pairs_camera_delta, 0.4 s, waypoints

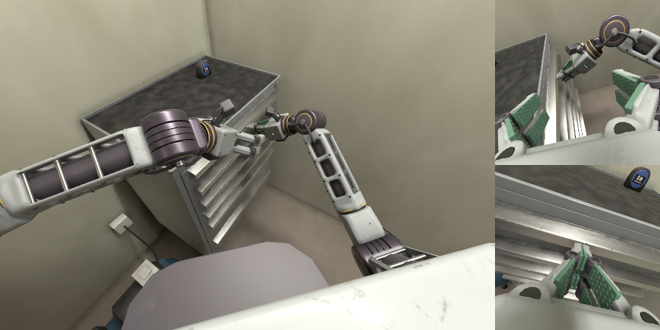R 21 -129 753, -71 -1 70, 55 -63 55, 0. L -21 -78 527, 45 -15 88, 84 41 -36, 112. Camera 1396, 0 -65 -76

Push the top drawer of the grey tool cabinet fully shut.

R: position x=+47 y=+13 z=-32 rotation rx=-0.1 ry=+0.3 rz=-0.3 grip=+55 | L: position x=-1 y=+0 z=+0
